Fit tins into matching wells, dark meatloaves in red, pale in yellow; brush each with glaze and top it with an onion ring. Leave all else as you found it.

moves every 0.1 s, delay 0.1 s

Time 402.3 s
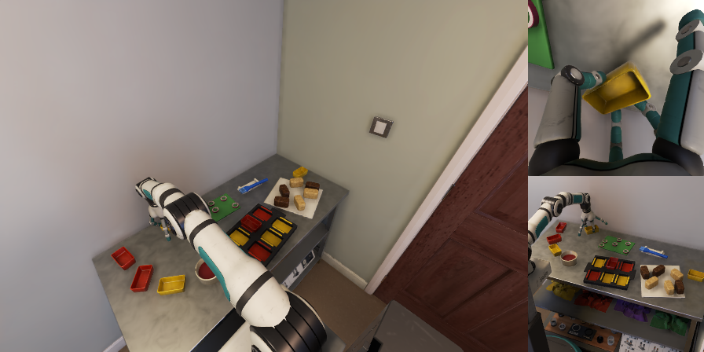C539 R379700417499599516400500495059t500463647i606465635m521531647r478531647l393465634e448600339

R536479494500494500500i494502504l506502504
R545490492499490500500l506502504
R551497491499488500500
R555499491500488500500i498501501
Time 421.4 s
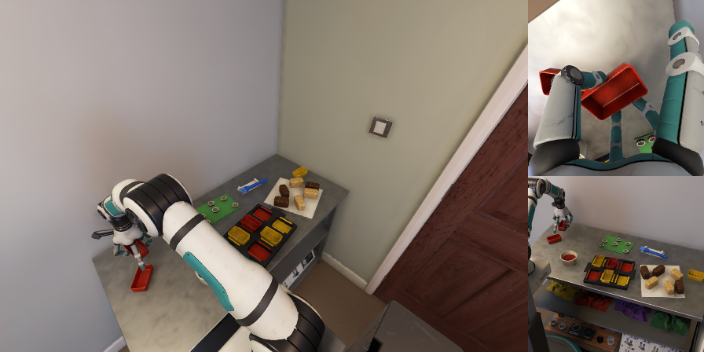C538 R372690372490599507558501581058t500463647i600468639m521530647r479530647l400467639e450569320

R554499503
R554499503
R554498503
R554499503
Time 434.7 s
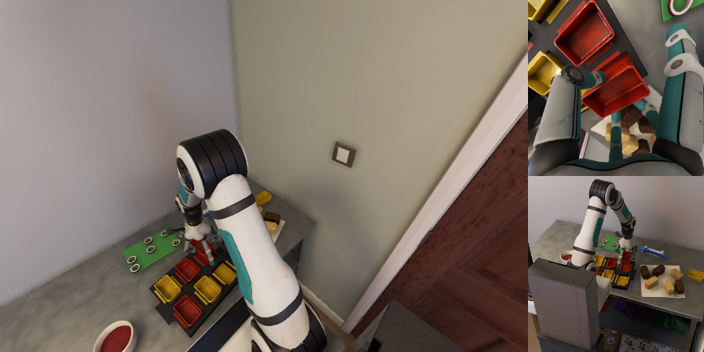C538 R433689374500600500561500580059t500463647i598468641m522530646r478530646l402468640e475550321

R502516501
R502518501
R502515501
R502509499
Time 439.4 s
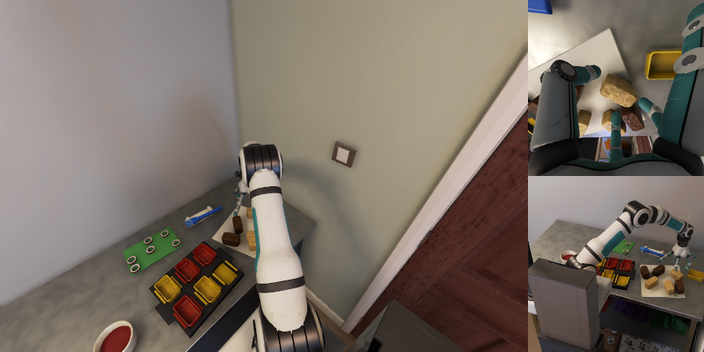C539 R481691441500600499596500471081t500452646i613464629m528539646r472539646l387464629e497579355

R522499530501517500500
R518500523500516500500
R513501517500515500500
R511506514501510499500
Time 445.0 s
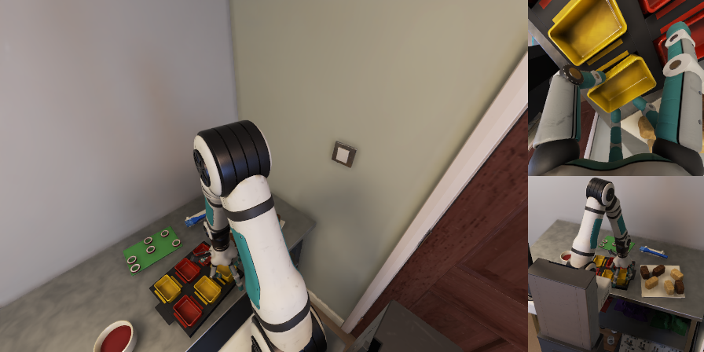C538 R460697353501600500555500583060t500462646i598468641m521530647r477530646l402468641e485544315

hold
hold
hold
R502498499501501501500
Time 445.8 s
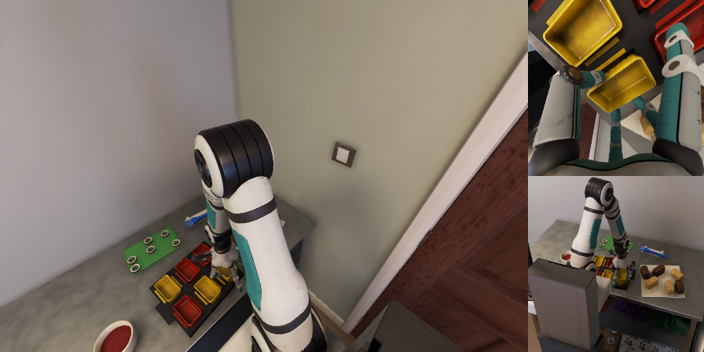C538 R461696353498600506561497579060t500462646i598468641m521530647r477530647l402468641e486542313

R501500500500500500500
hold
R501499500
hold
R501501500i500500499m498497499r502498499
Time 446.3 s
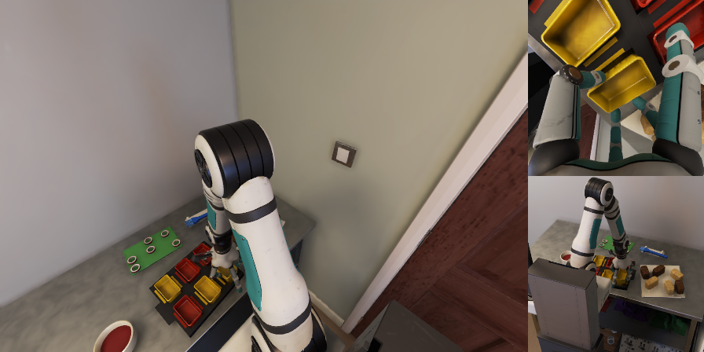C538 R461696353498600506561497579060t500462646i598468641m521530647r477530647l402468641e486542313

R501504500
R501508500
R501512499
R501513499
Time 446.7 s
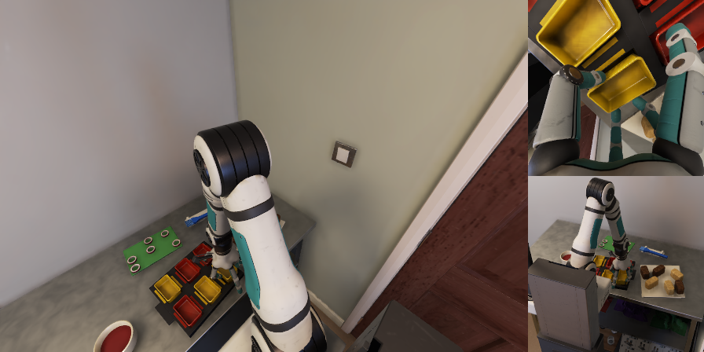C538 R461700353498600506561497579059t500462646i597469640m521530647r478531646l402468641e484544316

R501510500
R501506500
R501502500
hold
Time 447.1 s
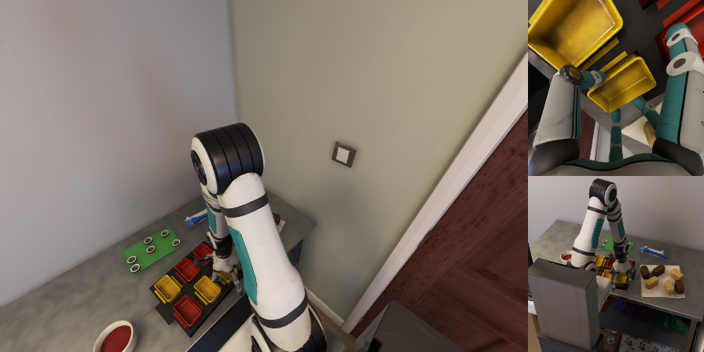C538 R461703353498600506561497579059t500462646i598469640m521530647r478531646l402468641e482546319

hold
R501500499t500503499m499498499r501499499
R501501499t500501500m500499500r500499500
Rt500499500m500501500r499500500
Rm501501500r499501500
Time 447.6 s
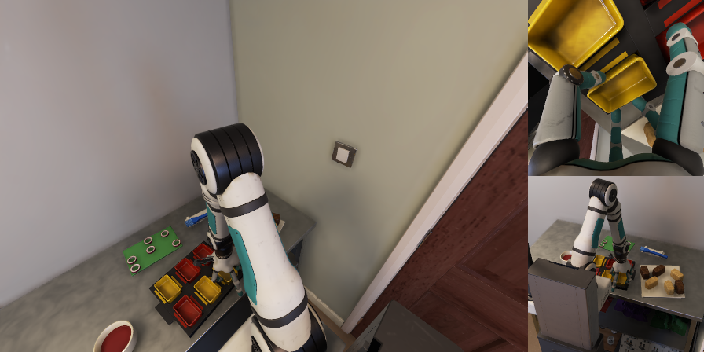C538 R461704353498600506561497579061t500461647i598468640m521532647r478531646l402468641e482546319

R501498500t500498500
R501495500m501501500r499501500
R501487500t500496500m503503500r497503500
R501475500i505498497m504504500r497503500l495498497
R501467504500499500500t500503500i515495489m499497500r501498500l485495488
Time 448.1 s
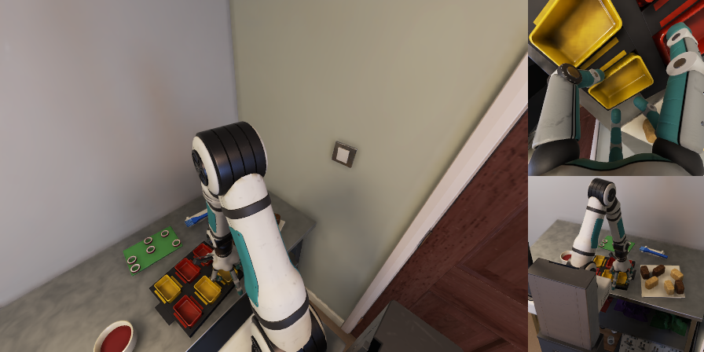C538 R461698353498600506561497579068t500457647i598468640m524534647r475534646l401468640e486543314

R501465512500498499500t500503500i514495490r502498500l486496489
R499470524499495498500t500501500i510497492m500499500r500500501l490497491
R498481536497489496500t500501500m499498500r501499500
R498492545496485495500t500502500
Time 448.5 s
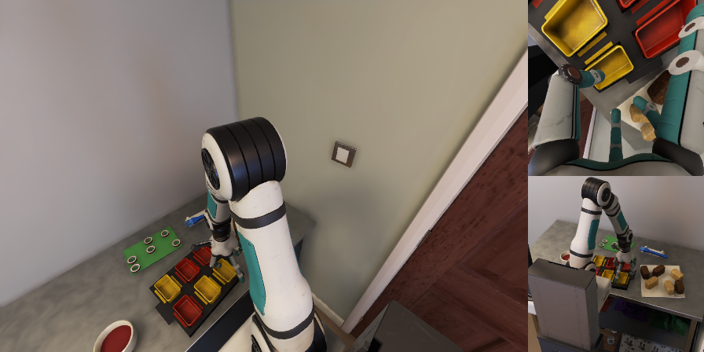C538 R460686363501600504554496584064t500460647i611464631m523532647r476533647l388464630e490540311

R498498552495483495500t500506499i499500501m497495499r503496499l503501503
R498500552496483495500t500502500i503499497m499499500r501498500l499500500
R498501545496484495500t500502500i503499497m499498500r501498500l500499500
R498504535497486495500t500499500m501501500l498499499
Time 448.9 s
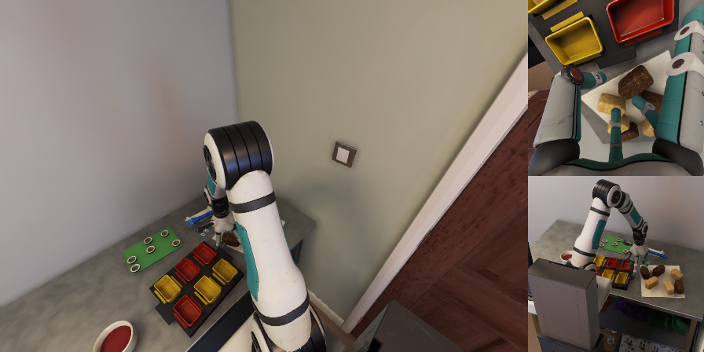C539 R459686384508600498531500595057t500463646i610464631m521529647r478530646l388464630e486548324

R499509526i503499497
R500511517t500499500
R501507508
R501503501
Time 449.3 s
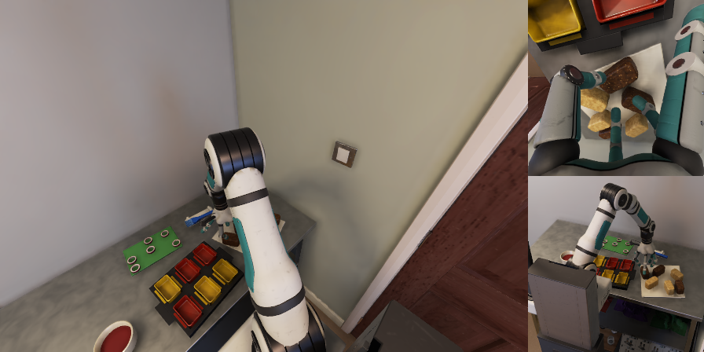C539 R459690392511599497525500597058t500463646i611464631m522530647r478530646l388463630e483554330

hold
R500500499500499500500
R500499500
hold
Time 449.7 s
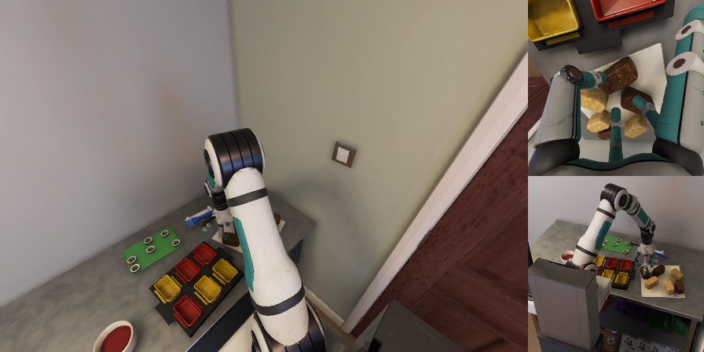C538 R459690392511599497524500597058t500463646i611464631m522530647r478530646l388463630e483554331

R501503499
R501512498500499500500
R501520498500498500500
R501523499
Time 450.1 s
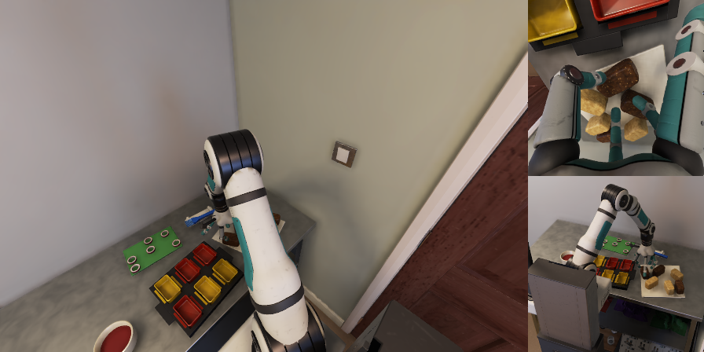C538 R459695392511599497522500597058t500463646i611464631m522530647r478530646l388463630e482556333

R501519499t500502500i502499498m498498500r502498500
R501511499t500506500m496495500r504496500
R501504499t500509500m494493500r505493500
Rt500510500i501500499m497496500r503496500
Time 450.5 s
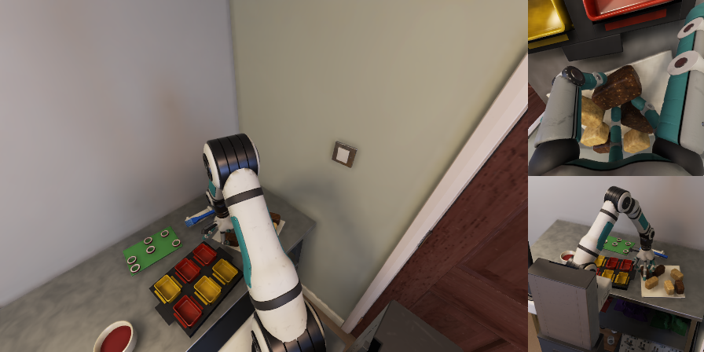C539 R459701392511599497522500598049t500468646i613463629m519526647r481526647l388463630e481559336

Rt500504500m500499500r503496500
Rt500501499m499498499r501498499
Rt500504498i498501502m497495498r503495498l502501502
R500495500i495501504l505502504
R500484500t500506498i494502505m496495498l507502506
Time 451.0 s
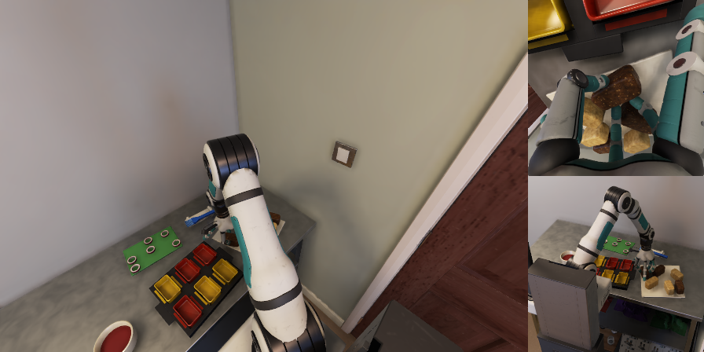C539 R459701392511599497522500598045t500470647i610464631m518525647r483525647l389464631e481559336

R498473497i494502505l506502505
R492467493i497501502l503501502
R485469489501504500500m498496499l501501501
R480479485500511500500
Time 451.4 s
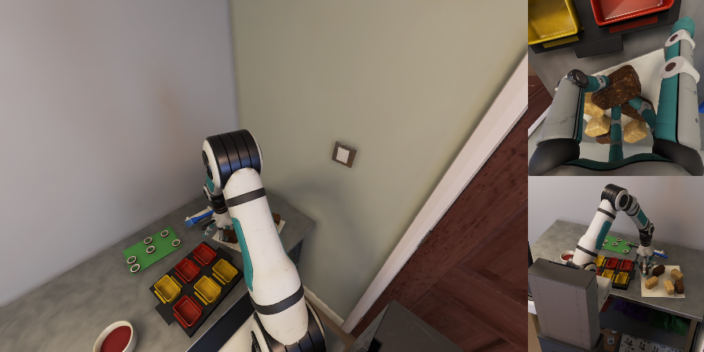C539 R456690390511599498523500597043t500470647i601467639m517524646r483524646l399467639e482552328

R475490481500516500500
R468496477500518500500i503499498m498495498r502496498l499499499
R466498475500518500500
R469499477500518501500
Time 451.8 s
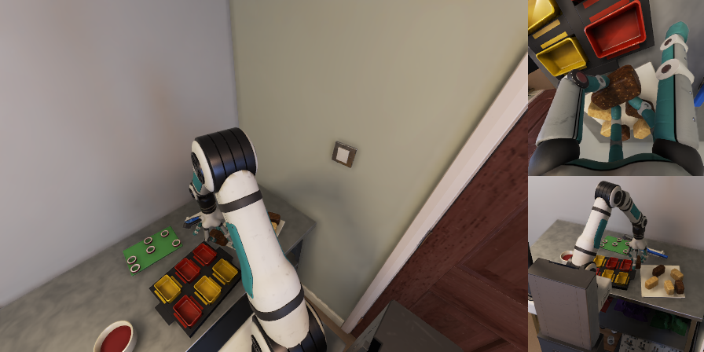C538 R444686381510599496545499589043t500470647i599468641m517524647r483524646l398467638e477551324

R475502481500515501500l501500500
R482506486500509500500
R488508491l502501502
R495506496r501496499l505502503
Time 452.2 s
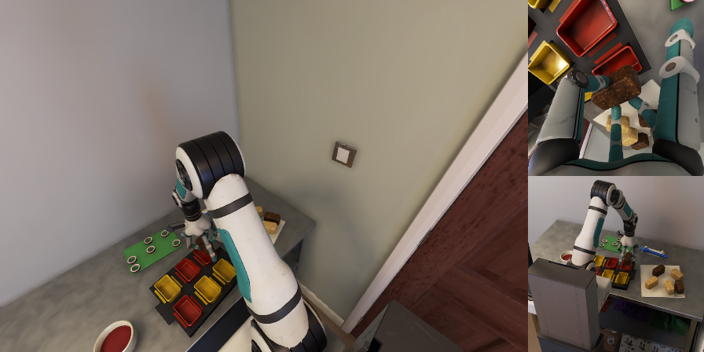C538 R434688374510599494561499579043t500470647i602467639m517524647r483524646l399467639e472553322

R500502499
Rm499496499l502501501
R501499500500500501500l502501501
hold
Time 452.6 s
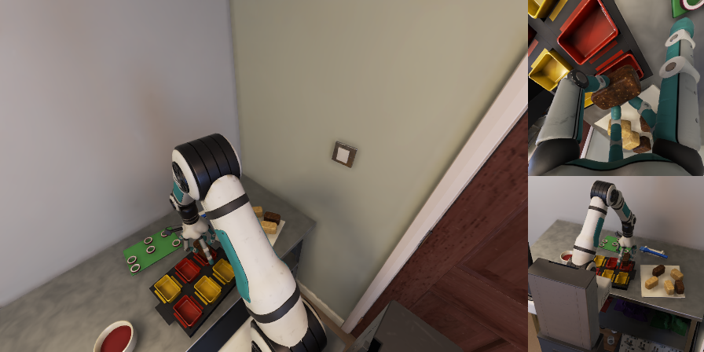C538 R433689373509599494561499579043t500470647i602467639m517524647r483524646l403469642e472553323

hold
R501501500m497496498r503496499l503501501
R501506500
R501511501499500500500
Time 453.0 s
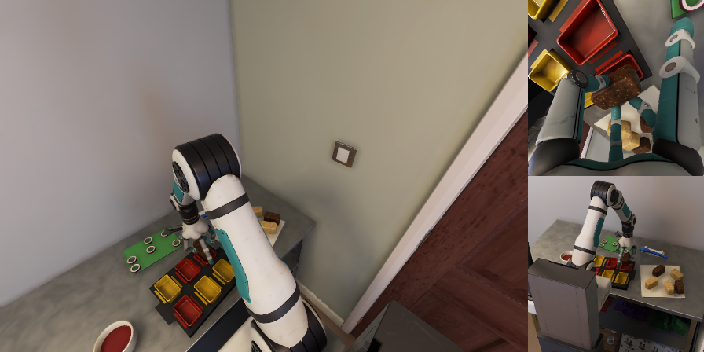C538 R433690373509599494561499579043t500470647i602467639m517524647r483524647l406470643e472554323

R501517501
R501519500
R501516499
R501510499
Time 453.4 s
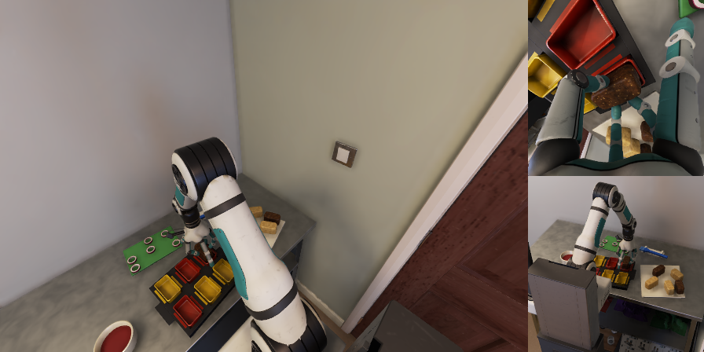C539 R433698374509599493561500579043t500470647i602467639m517524647r483524647l407470643e469558327

hold
R501500500
hold
hold
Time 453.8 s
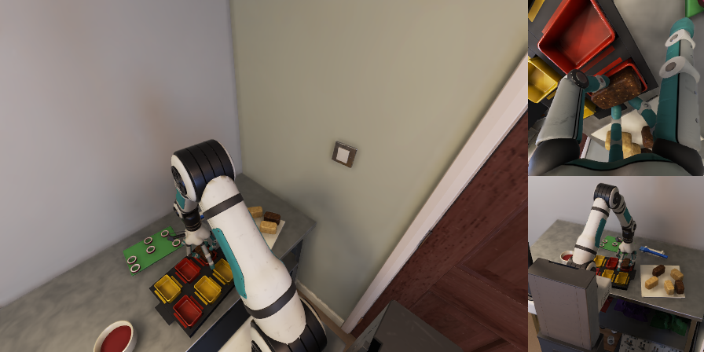C538 R433700374509599493561500579043t500470647i602467639m517524647r483524647l407470643e468559328

R501499500t500503499m499497499r501498499
R501500499t500501500m500499500r500499500
Rt500499500m500501500r500501500
Rm501501500r499501500
R501498500t500499500m501501500r499501500
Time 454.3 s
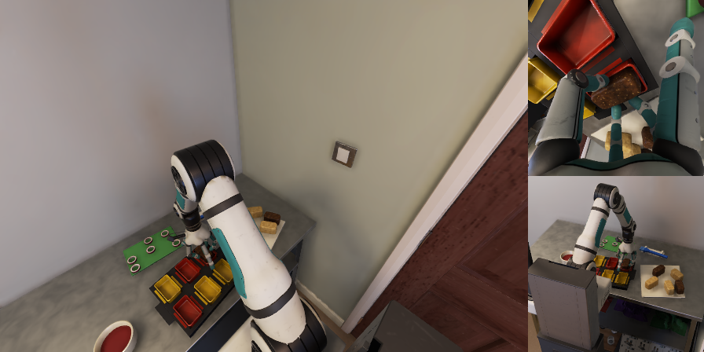C538 R433700373509599493561500579045t500468647i602467639m517525647r483525647l407470643e468559328

R501494500m501501500r499501500
R502487501t500496500m503503500r497503500
R503475502t500494500i505498496m504505500r496505500l491497495
R507469505500501500500t500495500i508497494l488496493
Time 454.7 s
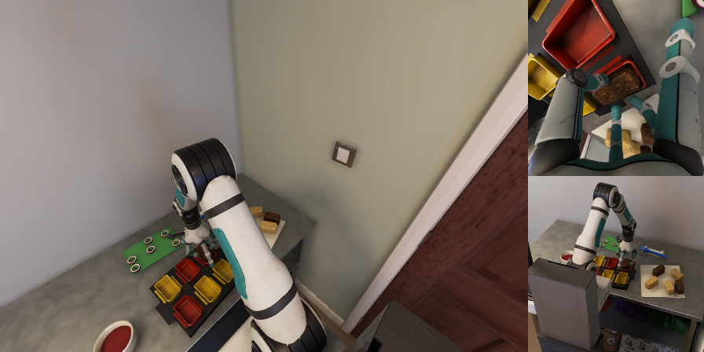C538 R433694374509599493561500579052t500465647i603467638m519527647r481527647l406470642e471556325

R512472512501504500500i508497493l487496492
R517480520501508501500i507498494m501501500l489496492
R523488528502514501500i504499497l491497493
R528495534502518502500i504499496
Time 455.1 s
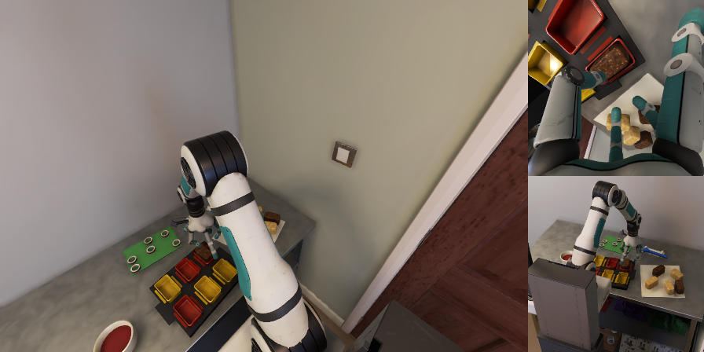C538 R440685382507600494570499571058t500463647i610464632m521530647r479530647l391465633e477552325

R532499538503518502500l497499497
R535499541503518502500i502499498
R536499541503519502500l498499498
R533500537503519502500l497499497
